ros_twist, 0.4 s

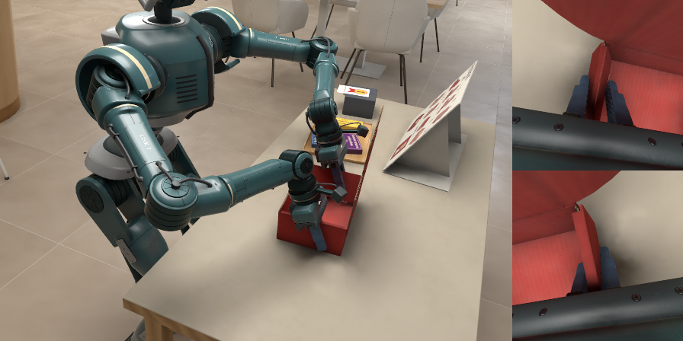R 521 -112 22, 41 5 -91, 10 -100 -1, 9. L 499 111 50, 40 -3 -91, 8 -99 7, 23. Base. Camera 709 -992 746, -33 79 -52, 90 42 7

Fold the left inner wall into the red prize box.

right_twist: {linear: {x: 0.000, y: 0.000, z: 0.000}, angular: {x: 0.00, y: 0.00, z: 0.00}}
right_gripper: {position: 0.009}
left_twist: {linear: {x: -0.002, y: 0.014, z: -0.019}, angular: {x: 0.13, y: 0.02, z: 0.00}}
left_gripper: {position: 0.008}
cmd_vel: {linear: {x: 0.000, y: 0.000}, angular: {z: 0.000}}
